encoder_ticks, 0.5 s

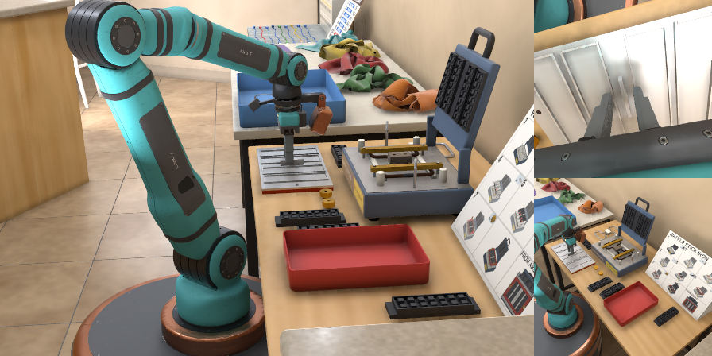R joints -70 -27 139 0 68 46, 160 280 43, 0 0 -100, -42 91 0, 28. Camera 764 -1367 639, -35 87 -35, 93 36 -3
1247,1741,3630,2048,2820,2570,28

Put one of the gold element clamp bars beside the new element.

1438,1769,3535,2048,2888,2379,28
